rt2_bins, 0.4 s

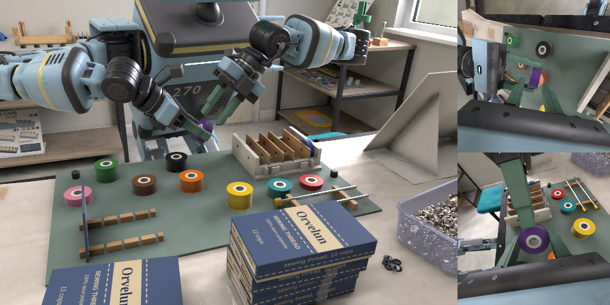R 434 -156 127, 13 78 -62, 99 -16 1, 55. L 439 -125 161, -10 -61 -79, 12 78 -62, 36. Base. Camera 1150 -496 454, -78 45 -44, 49 87 2

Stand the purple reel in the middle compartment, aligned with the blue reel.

0 128 128 128 128 128 128 143 127 123 121 128 128 128 172 128 128 128
